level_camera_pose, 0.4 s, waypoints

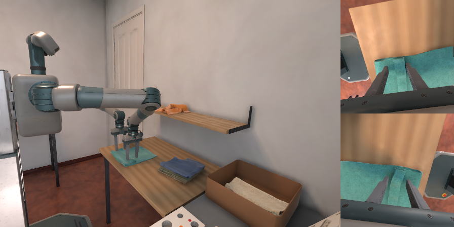R -244 525 1081, -4 100 5, -77 0 -64, 55. L -366 525 1225, 4 100 -5, 77 0 64, 55. Base. Camera 564, 1 19 98, 100 -4 0
R439631520496600505423500436055 L409631556504600495577500564055 B500500500

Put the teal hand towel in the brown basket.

R439630521496600505423501436070 L409630556504600495577500564070
